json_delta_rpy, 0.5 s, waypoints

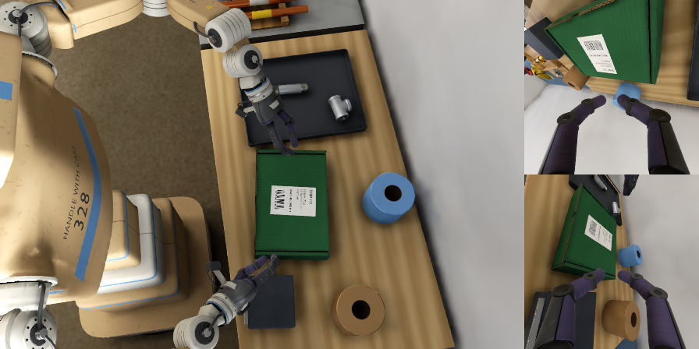R 440 -179 172, 67 57 -48, 64 -11 76, 18, tips 0 -18 146, 0 17 146. L 538 80 180, 40 -62 -68, 46 77 -44, 16, tips 0 17 146, 0 -16 147. Base. Camera 393 -334 1181, 6 33 -94, 99 -15 1

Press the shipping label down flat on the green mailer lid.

{"right": {"position": {"x": 0.1, "y": -0.1, "z": -0.1}, "thumb": {"thumb_x": 0.0, "thumb_y": -0.7, "thumb_z": 0.1}, "index": {"index_x": 0.0, "index_y": 1.0, "index_z": 0.1}}, "left": {"position": {"x": 16.9, "y": -80.9, "z": -45.1}, "rotation": {"roll": 0.3, "pitch": 1.9, "yaw": -0.2}, "index": {"index_x": 0.0, "index_y": -0.7, "index_z": 0.0}}}
